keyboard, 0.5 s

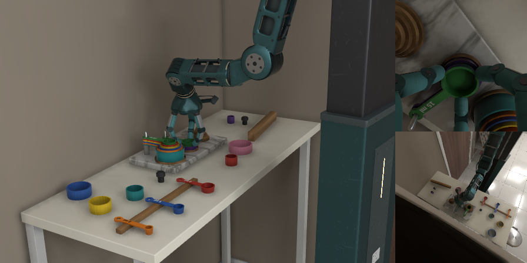R -46 540 1556, 0 100 0, -22 0 -98, 43, tips 0 -31 152, 25 15 152, -25 14 152. Base. Camera 590, -1 31 95, 100 3 0

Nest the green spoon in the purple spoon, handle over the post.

> z8 thumb 0 -9 1 index 8 5 2 middle -8 4 2
